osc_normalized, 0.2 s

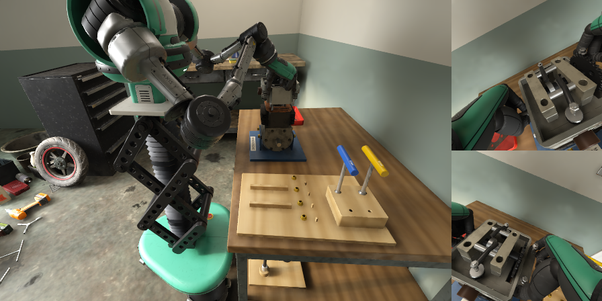R 428 36 1023, -2 32 -95, 100 1 -2, 47, tips 14 5 125, 13 90 127, 6 45 63, -10 43 56, -22 42 51. L 425 181 998, -2 -23 -97, -100 -1 2, 0, tips 11 -46 122, 17 -51 125, 7 -45 63, -10 -43 56, -22 -42 51. Base. Camera 313 -736 1242, -11 85 -51, 99 9 -6

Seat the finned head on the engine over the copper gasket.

[0.002, 0.000, -0.044, 0.000, 0.000, 0.000, 0.33, 0.000, 0.000, 0.000, 0.000, 0.000, 0.000, 0.000, 0.000, 0.000, 0.000, 0.000, 0.000, 0.000, 0.000, 0.000, -0.002, -0.004, -0.044, 0.000, 0.000, 0.000, 1.00, 0.000, 0.000, 0.000, 0.000, 0.000, 0.000, 0.000, 0.000, 0.000, 0.000, 0.000, 0.000, 0.000, 0.000, 0.000, 0.000, 0.000, 0.000]
